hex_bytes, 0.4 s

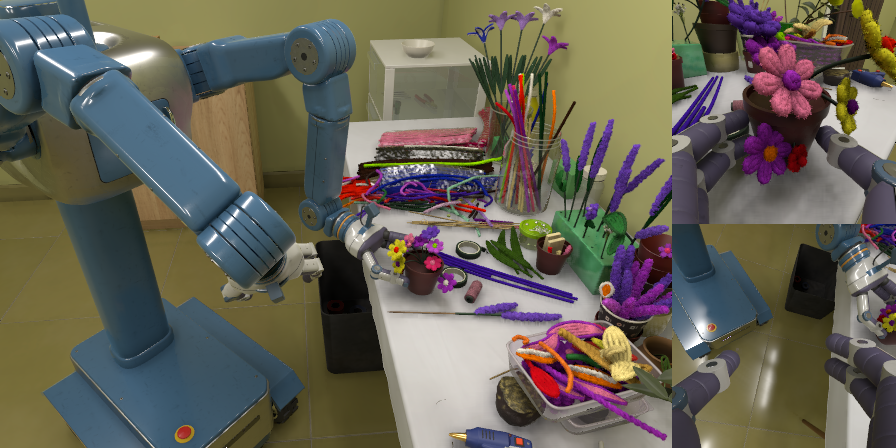R -89 445 524, -1 76 64, 92 -24 30, 73, tips 0 -47 146, 12 43 147, -12 43 147. L 137 570 698, 75 17 -64, -65 0 -76, 52, tips 0 35 145, 12 -37 146, -12 -31 147. Camera 609, -1 55 83, 100 1 0

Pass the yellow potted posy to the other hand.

84C8478CB6A1A1198A6EB8008008008007F38008007F38009C29066CF4AF80C89CB5A800800800800800800800800800
